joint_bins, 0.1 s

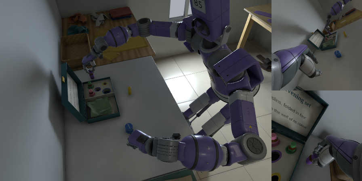R joints 111 49 -88 60 69 -49 31, 693 -390 82, 0 0 -100, 98 -21 0, 10, tips 15 31 124, 25 60 126, 7 54 125, -10 41 57. L joints 86 68 -45 90 111 -62 -44, 555 289 188, 15 -21 -97, -55 79 -26, 13, tips 15 -27 124, 15 -67 126, 6 -44 74, -10 -40 66. Torso joints 369. Base. Camera 640 713 971, -15 -68 -72, -96 27 -5

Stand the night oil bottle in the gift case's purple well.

131 130 130 132 130 123 124 0 129 128 128 128 128 128 128 128 128 128 128 128 128 128 128 128 128 128 128 36 128 128 128 128 128 128 128 128 128 128 128 128 128 128 128 128
